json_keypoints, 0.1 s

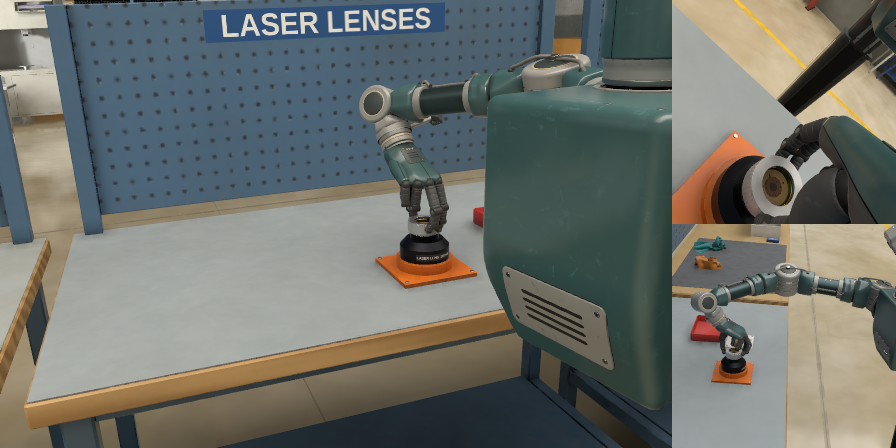R 575 -163 94, 0 -1 -100, -100 4 0, 51, tips 18 13 124, 24 79 125, 5 77 125, -11 43 56, -22 42 51. Base. Camera -269 458 432, 84 -44 -31, -48 -88 -4
{"arm": {"points": [575.7, -162.3, 214.3, 610.8, -164.7, 94.3, 540.1, -162.0, 94.4], "thumb": [18.2, 12.6, 124.4], "index": [24.1, 79.4, 125.3], "middle": [5.5, 77.5, 124.7], "ring": [-10.6, 42.7, 55.8], "little": [-22.2, 42.0, 51.2]}, "base": [0.0, 0.0, 0.000]}

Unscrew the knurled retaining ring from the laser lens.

{"arm": {"points": [576.7, -161.9, 212.7, 604.4, -158.2, 92.4, 546.7, -167.2, 93.0], "thumb": [18.2, 10.6, 124.4], "index": [24.1, 78.4, 125.3], "middle": [5.5, 76.5, 124.8], "ring": [-10.8, 42.9, 55.4], "little": [-21.8, 42.0, 51.2]}, "base": [-0.1, 0.1, 0.000]}
